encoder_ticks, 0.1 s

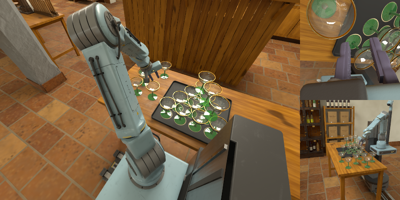R joints 23 30 -44 114 -15 44 -21, 251 -419 195, -30 -26 -92, -70 -59 39, 27. Torso joints 462. Base. Camera -23 117 705, 31 -57 -76, -88 -48 0
2313,2394,1551,3345,1881,2547,1810,27,462,0,0,2048

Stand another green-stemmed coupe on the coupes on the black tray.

2282,2436,1574,3333,1906,2543,1854,27,462,0,0,2048
